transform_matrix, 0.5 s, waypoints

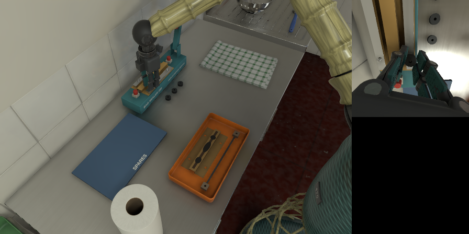R 798 -358 92, -1 0 -100, -80 60 1, 22. Base. Camera 520 365 832, 15 -60 -78, -97 -23 -1
matrix: -0.597 -0.802 -0.008 0.798 -0.802 0.597 0.000 -0.358 0.005 0.006 -1.000 0.092; gripper: 0.022
base: 0.000 0.000 0.000

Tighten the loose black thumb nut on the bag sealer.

matrix: -0.979 0.203 -0.010 0.798 0.203 0.979 0.000 -0.357 0.010 -0.002 -1.000 0.093; gripper: 0.014
